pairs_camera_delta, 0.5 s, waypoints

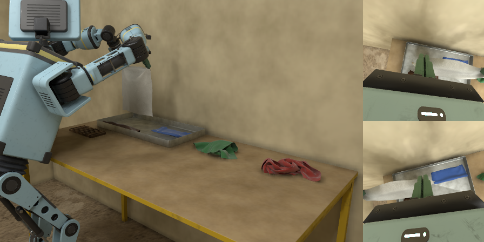R -185 -305 1896, 38 68 63, 75 18 -64, 3. L -324 -339 2015, 38 69 61, 74 17 -65, 2. Base. Camera 1366, 1 -97 -26

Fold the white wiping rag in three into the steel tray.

R: position x=-9 y=+28 z=+29 rotation rx=+0.0 ry=-0.5 rz=+0.0 grip=+2 | L: position x=-12 y=+28 z=+29 rotation rx=+0.0 ry=-0.5 rz=-0.1 grip=-2
